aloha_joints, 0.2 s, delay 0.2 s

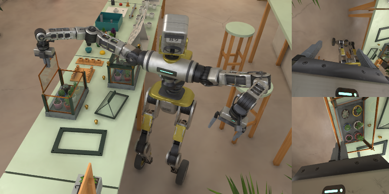R joints 14 106 -19 50 -75 97 121, 242 -721 301, 0 0 -100, -26 97 0, 4. L joints -35 117 51 83 -54 100 -162, 419 375 382, 0 -26 -97, 0 -97 26, 110. Torso joints 397. Base. Camera 1348 355 1315, -70 -27 -66, -39 92 4
[-0.610, 2.045, 0.885, 1.450, -0.949, 1.747, -2.835, 1.00, 0.236, 1.857, -0.329, 0.866, -1.301, 1.690, 2.111, 0.03, 0.397, 0.000, 0.000, 0.000]

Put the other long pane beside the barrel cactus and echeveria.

[-0.610, 2.044, 0.885, 1.450, -0.949, 1.746, -2.835, 1.00, 0.282, 1.847, -0.385, 0.889, -1.304, 1.671, 2.121, 0.00, 0.397, 0.000, 0.000, 0.000]
